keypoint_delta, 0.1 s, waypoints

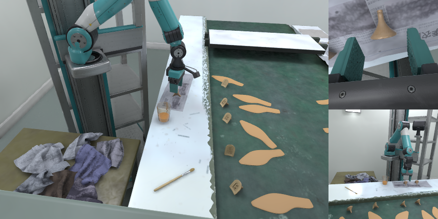R 65 583 949, 0 100 0, -36 0 -93, 58. Camera 637, 1 61 79, 100 -1 0

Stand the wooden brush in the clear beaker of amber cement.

R498454494
